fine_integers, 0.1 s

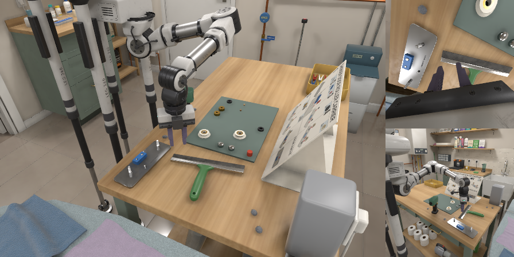R 572 -285 83, 0 0 -100, 78 63 0, 31. Base. Camera 965 -861 628, -41 70 -58, 88 48 -3
57193,-28455,8343,-13481,-28368,-4,3083,0,0,0

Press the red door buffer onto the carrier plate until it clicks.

62102,-25601,8339,-18566,-25328,13,3082,-24,8,0
